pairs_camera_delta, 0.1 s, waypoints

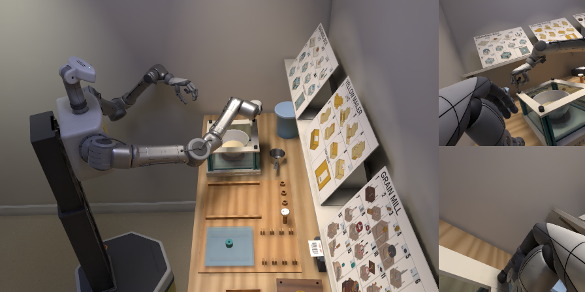R 179 -150 2150, 15 53 84, 24 -84 49, 0, tips 23 48 87, 19 52 134, 6 47 80, -11 43 71. L -159 -246 2220, 42 89 18, -86 33 38, 40, tips 14 -23 134, 26 -79 135, 7 -79 135, -11 -43 71. Base. Camera 1432, -6 -78 -63

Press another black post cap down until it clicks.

R: position x=+0 y=+10 z=+8 rotation rx=-0.5 ry=-0.4 rz=+0.5 thumb thumb_x=+0 thumb_y=+1 thumb_z=+1 index index_x=+0 index_y=+0 index_z=+0 middle middle_x=+0 middle_y=+0 middle_z=+0 ring ring_x=+0 ring_y=+0 ring_z=+1 | L: position x=+1 y=+0 z=+1 rotation rx=+0.0 ry=-0.1 rz=+0.1 grip=-1 thumb thumb_x=+0 thumb_y=-1 thumb_z=+0 index index_x=-1 index_y=-1 index_z=+0 middle middle_x=+0 middle_y=+0 middle_z=+0 ring ring_x=+0 ring_y=+0 ring_z=-1
